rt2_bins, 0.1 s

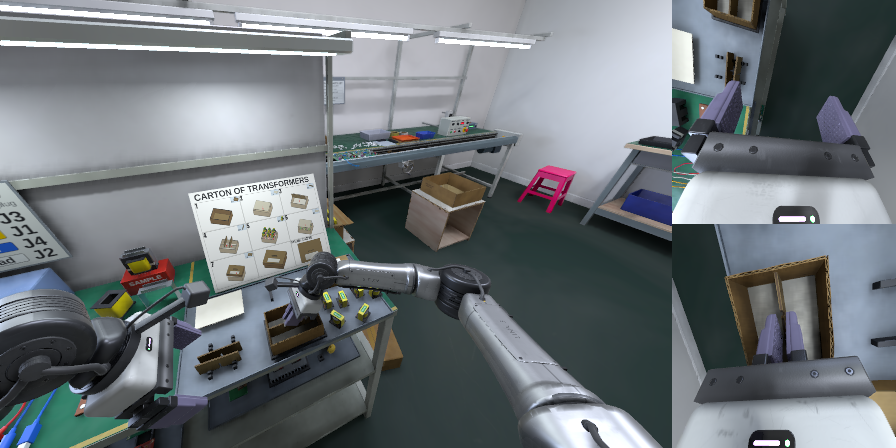R 572 -225 61, 18 52 -84, 95 -33 1, 9. L 485 -9 253, -4 -41 -91, -97 24 -6, 94. Base. Camera 225 -61 611, 61 -57 -55, -69 -73 0

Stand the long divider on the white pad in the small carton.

0 128 128 130 128 128 128 227 128 128 128 128 128 128 0 128 128 128
